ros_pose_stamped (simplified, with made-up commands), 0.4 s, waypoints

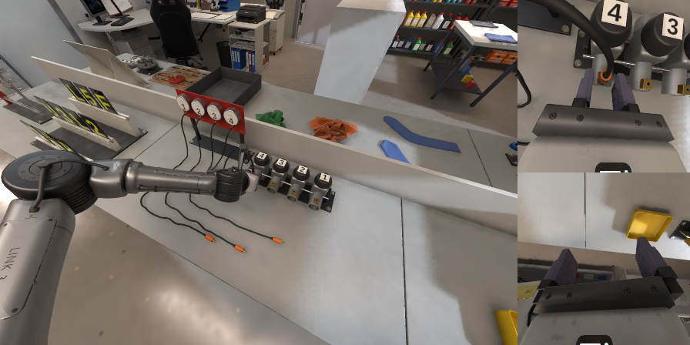R 361 -507 1140, 0 0 -100, 0 -100 0, 94. L 604 78 909, 70 -24 -67, -32 -95 0, 32. Head 7 52. Camera 235 9 1410, 61 7 -79, 12 -99 0
right_pose: {position: {x: 0.3606, y: -0.5065, z: 1.1397}, orientation: {x: 1.000, y: 0.001, z: 0.000, w: 0.000}}
right_gripper: {position: 0.0940}
left_pose: {position: {x: 0.6039, y: 0.0781, z: 0.9087}, orientation: {x: 0.901, y: -0.148, z: 0.402, w: 0.067}}
left_gripper: {position: 0.0320}
head: {pan: 0.116, tilt: 0.907}

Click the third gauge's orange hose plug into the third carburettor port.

right_pose: {position: {x: 0.3606, y: -0.5065, z: 1.1395}, orientation: {x: 1.000, y: 0.001, z: 0.000, w: 0.000}}
left_pose: {position: {x: 0.5501, y: 0.0762, z: 0.9149}, orientation: {x: 0.950, y: 0.002, z: 0.294, w: 0.108}}
